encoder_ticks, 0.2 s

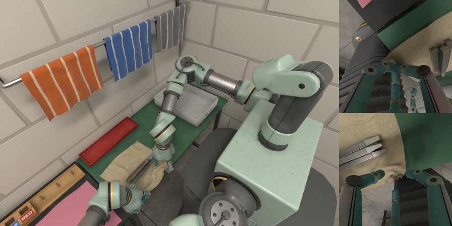R joints 98 0 -111 113 -115 79 50, 344 69 870, 2 2 -100, -76 -65 -3, 53, tips 0 -35 147, 29 17 147, -30 17 147. L joints 98 69 -124 133 -108 59 43, 317 237 849, -5 -37 -93, 100 -2 -4, 0, tips 0 9 144, 5 -3 142, -5 -3 141. Torso joints 347. Base. Camera 49 362 1625, 45 -53 -72, -78 -62 -3
3167,2047,788,3338,741,2950,2614,53,0,-35,147,29,17,147,-30,17,147,3165,2829,640,3566,815,2723,2539,0,0,9,144,5,-3,142,-5,-3,141,347,0,0,2048

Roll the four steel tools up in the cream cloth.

3160,2054,777,3369,700,2931,2630,54,0,-35,147,30,18,147,-30,17,147,3165,2829,640,3566,815,2723,2539,27,0,-14,127,-22,12,117,21,12,117,347,0,0,2048
